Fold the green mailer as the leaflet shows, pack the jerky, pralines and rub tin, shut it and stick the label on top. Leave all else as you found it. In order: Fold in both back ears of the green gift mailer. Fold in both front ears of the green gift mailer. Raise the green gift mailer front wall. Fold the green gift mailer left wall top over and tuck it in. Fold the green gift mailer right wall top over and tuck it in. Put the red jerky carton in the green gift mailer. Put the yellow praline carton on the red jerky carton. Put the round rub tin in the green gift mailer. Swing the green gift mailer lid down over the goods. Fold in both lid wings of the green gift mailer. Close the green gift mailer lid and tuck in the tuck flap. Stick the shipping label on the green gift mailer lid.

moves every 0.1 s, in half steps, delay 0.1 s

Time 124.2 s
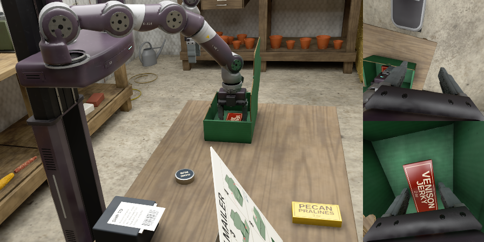C526 R532656552500600500597500475074e484551534 L502605599500600500524500597080e480482599

R496408499e489428496 Le498502499
R494380493500498500500
R488388482497492501500
R480404459492480503500
R468422433488468504500
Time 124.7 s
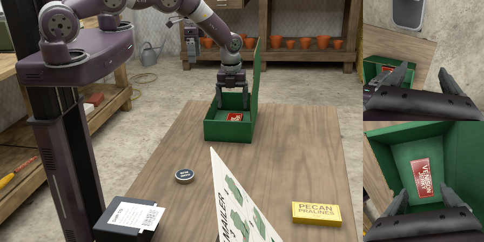C526 R532636551501600499597499477080e482532533 L502605599500600500524500597080e480482599

R462448412486462503500
R462472401486460503500
R461486392486458503500
R461492392487460501500
R460494391486460499500
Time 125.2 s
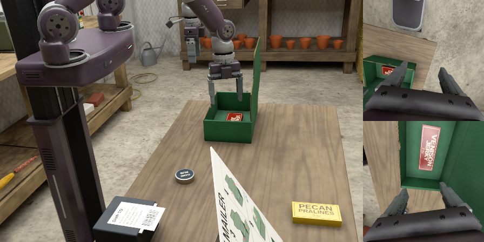C526 R524624529502599489600499510080e478514524 L502605599500600500524500597080e480482599

R459496393486460497500
R461494394486458497500
R464494391486458497500
R477492390487460495500
R495490390487460495500
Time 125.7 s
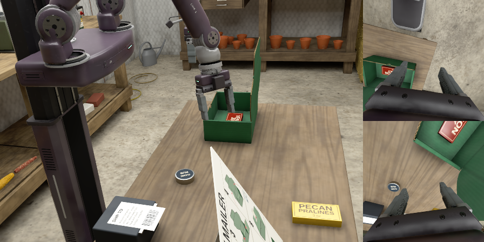C526 R515623501511597480589499545080e473506510 L502605599500600500524500597080e480482599

R515488392488460493500
R533488397488460491500
R549486403488460491500
R559484407488460491500
R565482408489460489500
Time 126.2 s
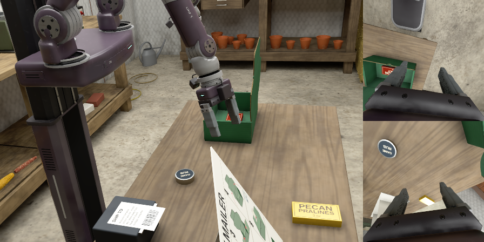C526 R521620474525594478568499574080e471506494 L502605599500600500524500597080e480482599

R563484413492462488500
R548488433495472491500
R531490454496480494500
R523492468496486494500
R520492471498488495500
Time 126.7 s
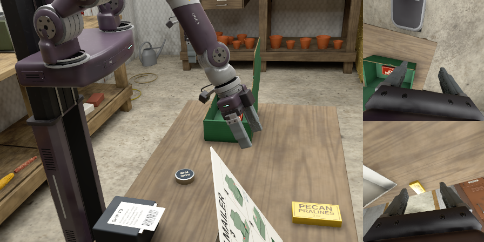C526 R535618456538591482544500590080e475507481 L502605599500600500524500597080e480482599

R520492471499488497500e497514481 Le504500500
R523492470499486497500e495520481
R535490456500478494500 Le492506499
R557472428500468489500
R568476417498470488500
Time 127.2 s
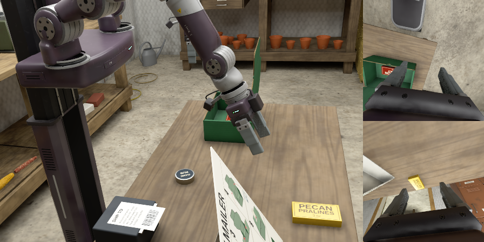C526 R541618448542589483535501594080e475511476 L502605599500600500524500597080e479482599

R557486428499484493500
R539490447
R528492462
R515494478
R504496489
